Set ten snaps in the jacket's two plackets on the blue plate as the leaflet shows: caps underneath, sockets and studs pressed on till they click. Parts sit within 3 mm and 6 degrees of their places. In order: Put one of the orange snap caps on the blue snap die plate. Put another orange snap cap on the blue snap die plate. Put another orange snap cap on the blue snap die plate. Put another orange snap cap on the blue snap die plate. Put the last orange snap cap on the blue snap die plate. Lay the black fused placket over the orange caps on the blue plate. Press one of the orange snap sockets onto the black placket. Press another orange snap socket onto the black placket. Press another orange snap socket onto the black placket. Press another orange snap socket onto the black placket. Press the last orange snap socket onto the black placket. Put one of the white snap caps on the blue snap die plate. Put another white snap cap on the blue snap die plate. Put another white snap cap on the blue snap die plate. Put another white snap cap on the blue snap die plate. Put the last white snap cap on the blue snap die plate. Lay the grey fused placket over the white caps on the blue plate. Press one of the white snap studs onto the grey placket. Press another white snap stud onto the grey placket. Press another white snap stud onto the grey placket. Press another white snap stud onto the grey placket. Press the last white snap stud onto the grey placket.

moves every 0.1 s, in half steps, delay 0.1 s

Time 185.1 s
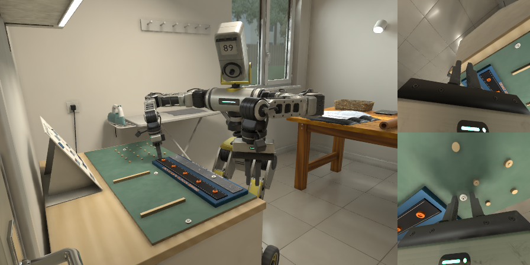C514 R448608550512599503476500597027e432542618 L537581412500600500404500527014e595532455

R500500500500500500473
hold
R500500500
hold
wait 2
R500476500
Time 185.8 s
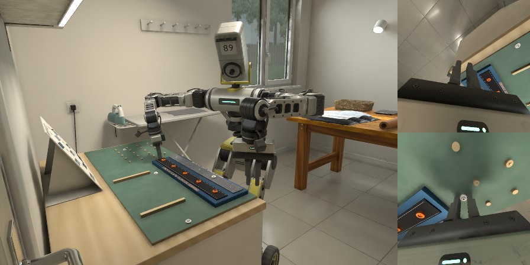C514 R448608550512599503476500597016e432542618 L537581412500600500404500527014e595532455

R502454498
R517442485e495480488 Le500502500
R537444469500500500500
R556460455
R565484447
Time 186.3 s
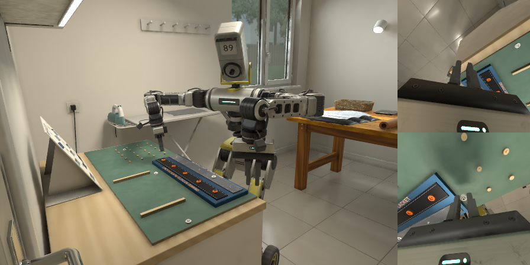C514 R453596545512599503476500597016e431539615 L537581412500600500404500527014e595532455

R561500449
R552512458
R534518473
R517520485
R506514495
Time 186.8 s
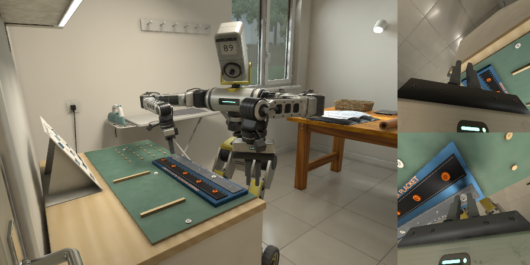C514 R466597535512599503476500597016e428539598 L537581412500600500404500527014e595532455

hold
hold
hold
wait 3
R516502503
R528506506
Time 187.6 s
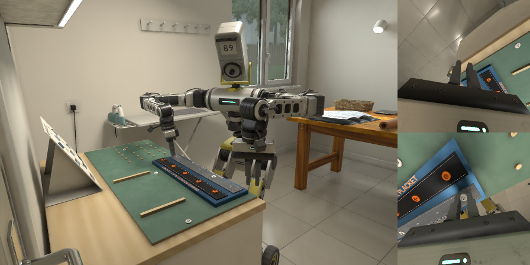C514 R467599534512599503476500597016e428540597 L537581412500600500404500527014e595532455

R522510506
R508512503
R502514500
R500514500
R500514500e500498498
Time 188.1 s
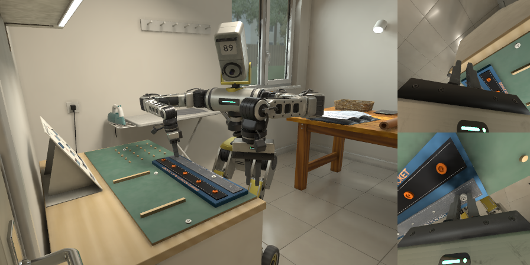C514 R471602535512599503476500597016e428542596 L537581412500600500404500527014e595532455

R500516500
R500516500
R500520500
hold
R500516502
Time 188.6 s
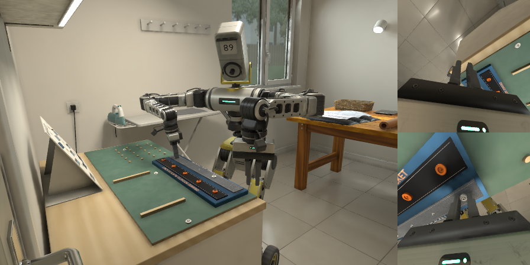C514 R471603535512599503476500597016e428541596 L537581412500600500404500527014e595532455

R500508502
R500500502
R500500502
hold
hold
